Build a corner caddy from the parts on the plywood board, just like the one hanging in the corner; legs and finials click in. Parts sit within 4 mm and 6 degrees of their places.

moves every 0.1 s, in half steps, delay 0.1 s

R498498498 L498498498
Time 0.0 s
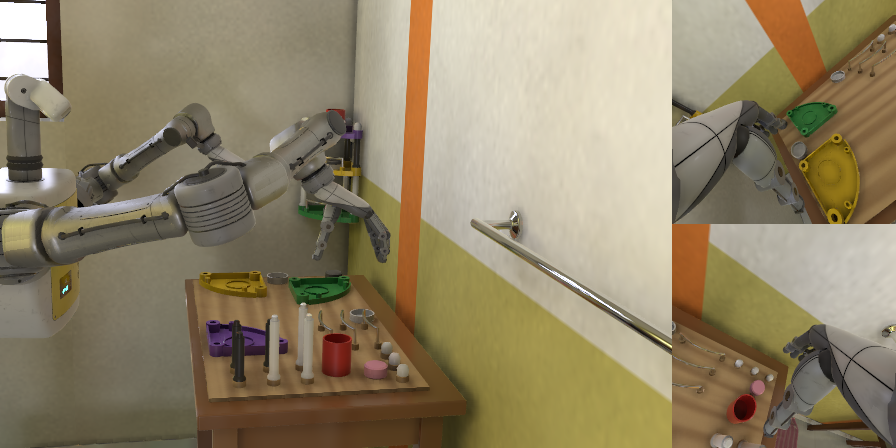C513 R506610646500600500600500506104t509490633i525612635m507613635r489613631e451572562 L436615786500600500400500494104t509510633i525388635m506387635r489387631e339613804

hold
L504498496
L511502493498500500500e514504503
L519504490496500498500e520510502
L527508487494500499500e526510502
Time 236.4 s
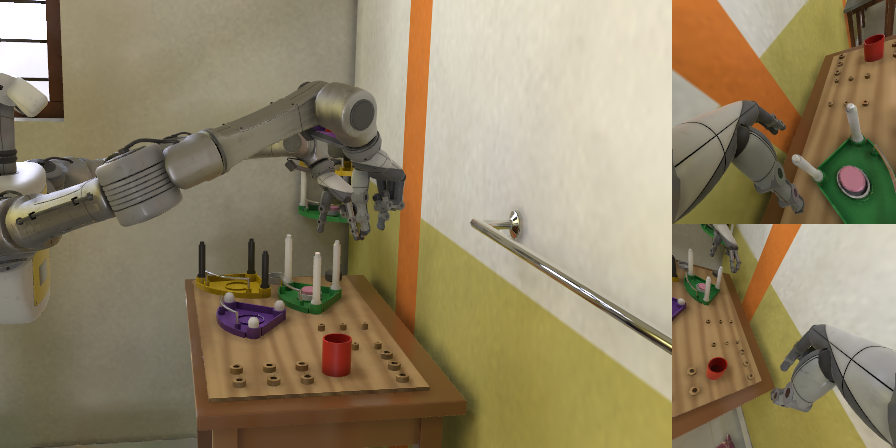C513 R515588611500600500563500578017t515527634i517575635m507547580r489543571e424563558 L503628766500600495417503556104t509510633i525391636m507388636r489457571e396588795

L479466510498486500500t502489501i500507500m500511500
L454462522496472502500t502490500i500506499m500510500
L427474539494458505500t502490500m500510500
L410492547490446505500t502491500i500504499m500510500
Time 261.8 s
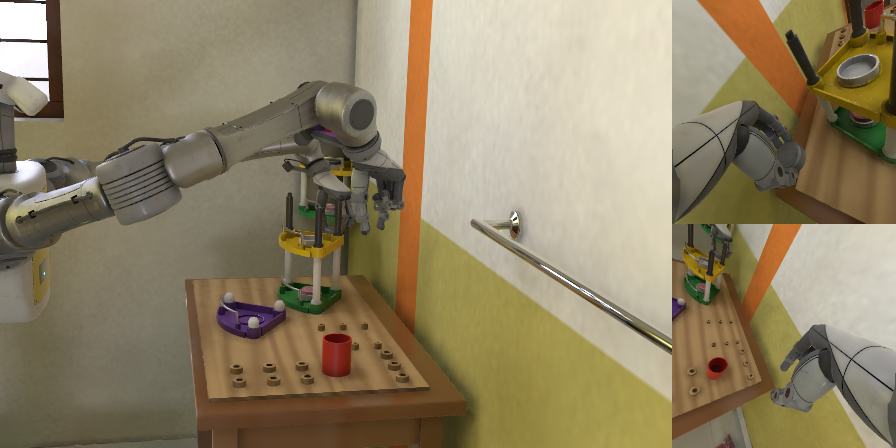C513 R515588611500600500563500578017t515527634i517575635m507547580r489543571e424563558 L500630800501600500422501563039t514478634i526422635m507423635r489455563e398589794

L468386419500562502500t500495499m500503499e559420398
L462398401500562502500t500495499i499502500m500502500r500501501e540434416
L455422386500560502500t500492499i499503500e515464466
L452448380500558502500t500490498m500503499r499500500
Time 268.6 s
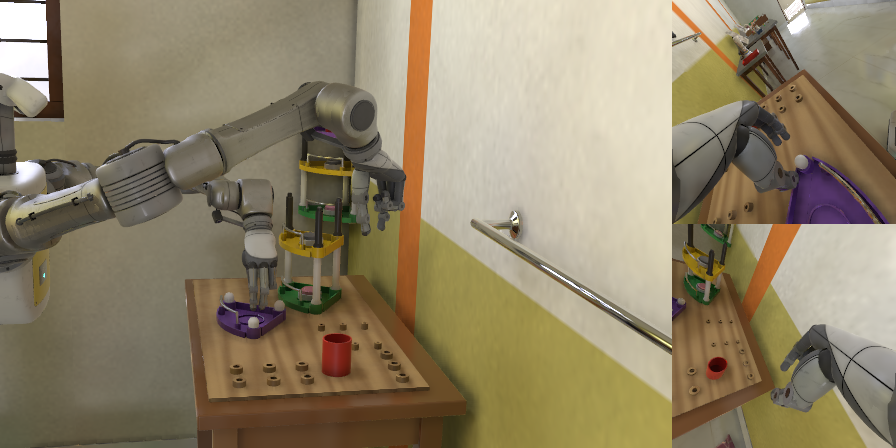C513 R515588611500600500563500578017t515527634i517575635m507547580r489543571e424563558 L457651690499600500474499596051t513483634i525416636m507416635r489456571e404598788

L498522500
hold
hold
hold
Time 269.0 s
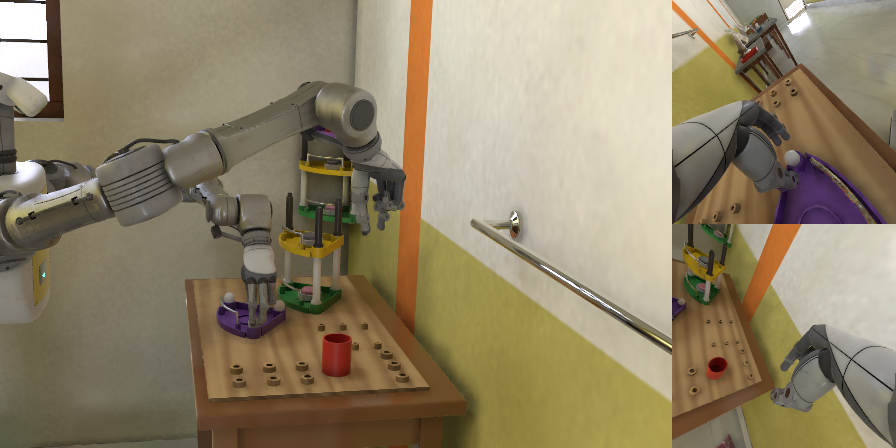C513 R515588611500600500563500578017t515527634i517575635m507547580r489543571e424563558 L457657690500600500473500596051t513483634i525416636m507416635r489456571e404602788

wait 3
L498500502
hold
hold
L498498502
hold
L498500502t500498500i500502500m500501500
L496516500t501495500i500506500m500505500
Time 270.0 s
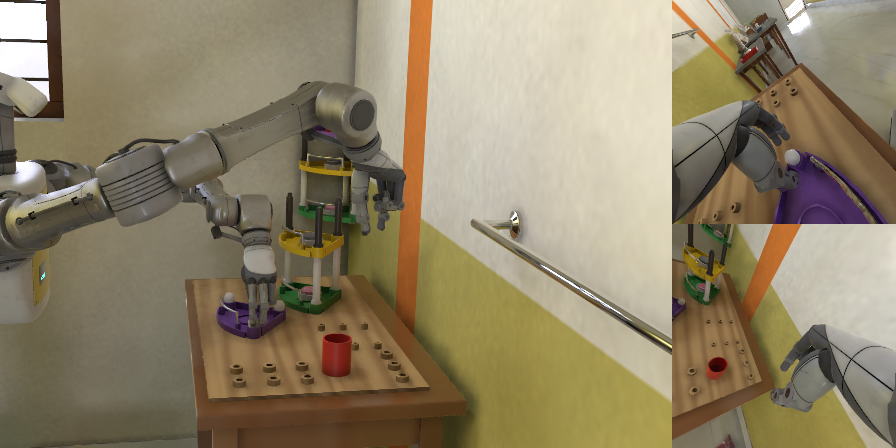C513 R515588611500600500563500578017t515527634i517575635m507547580r489543571e424563558 L457658690500600500473500596051t513483634i525416636m507416635r489456571e403602788

L496532500500502498500t501492500i500509500m500508500
L496536500t502490500i500511500m500510500
L498528502500502500500t502489500i500511500m500511500
L498516500t502490500i500506499m500510500
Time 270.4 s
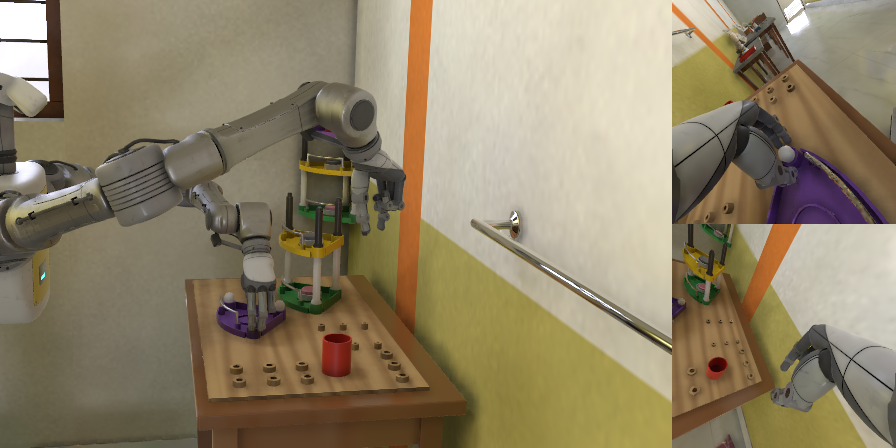C513 R515588611500600500563500578017t515527634i517575635m507547580r489543571e424563558 L457663690500600500474500597034t514475634i526425636m507424635r489456571e403606788

L498508500t501497500i500503499m500505500
Lt500496499i499505499m500502499
L496502502t502482494i499511497m500507496r500500498
Lt503470488i498516495m500512494r500500497
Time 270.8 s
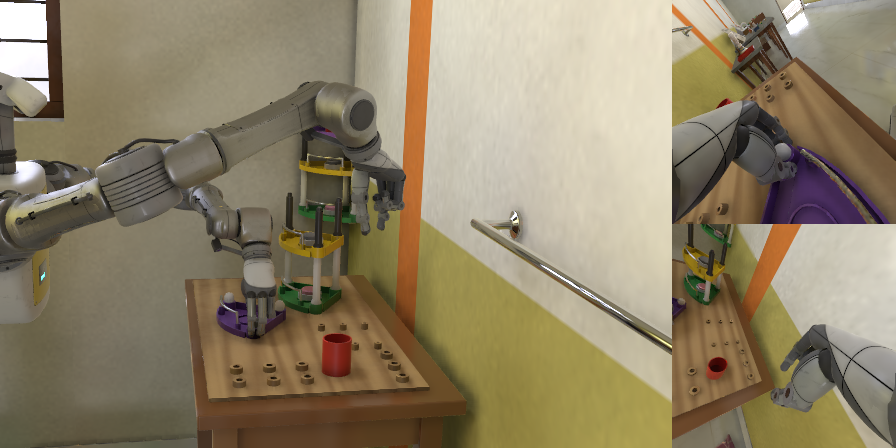C513 R515588611500600500563500578017t515527634i517575635m507547580r489543571e424563558 L457665690500600500474500597024t515470635i526430635m507431635r489456571e403607788

Lt504467487i497518494m499514494r500500497
Lt503467487i497519494m499514494r500500497
Lt503468487r500500497
Lt503468487r500500497
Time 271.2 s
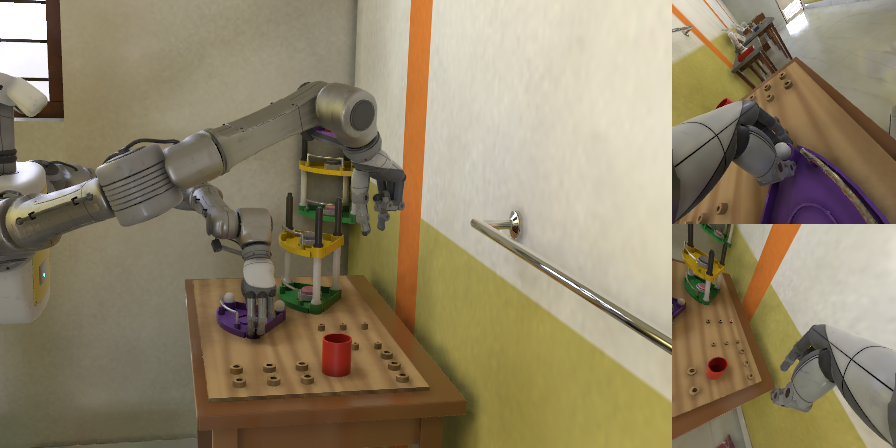C513 R515588611500600500563500578017t515527634i517575635m507547580r489543571e424563558 L457665690500600500474500597020t516468634i526431636m506432634r489456567e403607788

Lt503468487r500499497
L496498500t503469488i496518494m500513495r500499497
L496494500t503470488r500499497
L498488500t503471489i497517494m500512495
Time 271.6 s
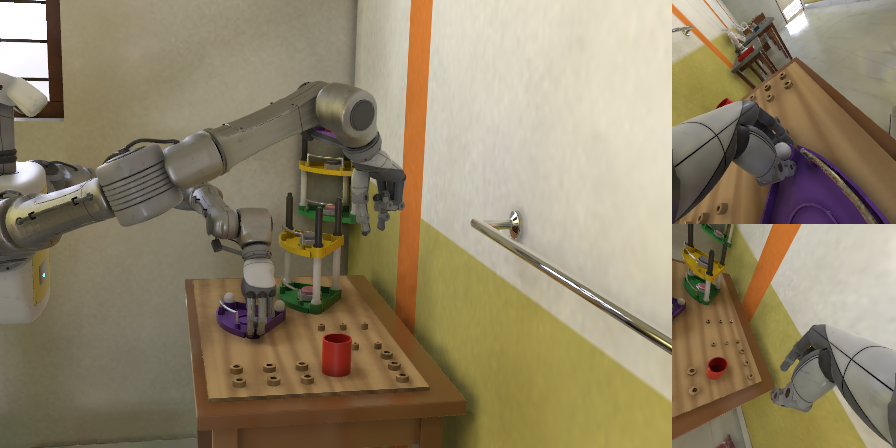C513 R515588611500600500563500578017t515527634i517575635m507547580r489543571e424563558 L457665690500600500474500597020t515468634i526431636m507432634r489455563e403607788

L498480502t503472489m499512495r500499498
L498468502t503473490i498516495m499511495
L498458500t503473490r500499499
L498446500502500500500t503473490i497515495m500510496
